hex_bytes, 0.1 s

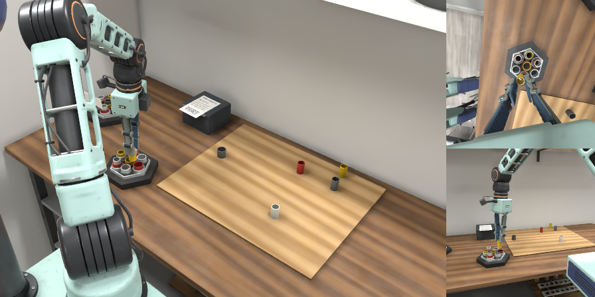R -239 786 1057, -7 100 2, 22 0 98, 20. Base. Camera 907, 1 60 80, 100 -1 0

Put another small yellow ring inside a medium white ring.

8357E68418057FD7D2E26800800800
